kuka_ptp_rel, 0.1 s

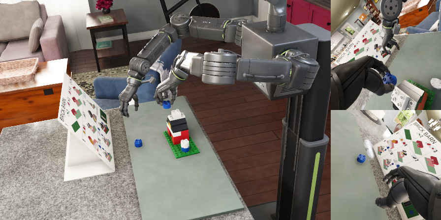R joints 98 45 -117 87 95 -32 3, 609 -195 91, 0 0 -100, 80 60 0, 45, tips 13 11 104, 20 68 105, 5 68 105, -8 34 56, -18 33 50. L joints 109 16 -108 112 63 -62 84, 471 -65 178, 1 0 -100, -91 40 -1, 25, tips 13 -21 104, 20 -58 105, 5 -58 105, -9 -35 47, -18 -34 43. Torso joints 811. Base. Camera 670 1156 853, -13 -86 -50, -97 21 -9

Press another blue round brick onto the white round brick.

R: PTP_REL {A1 -0.07, A2 0.02, A3 -0.01, A4 -0.03, A5 0.01, A6 0.07, A7 -0.06}
R: GRIP(44.8)
L: PTP_REL {A1 0.14, A2 3.70, A3 -1.18, A4 4.11, A5 -1.95, A6 -1.60, A7 2.95}
L: GRIP(10.2)
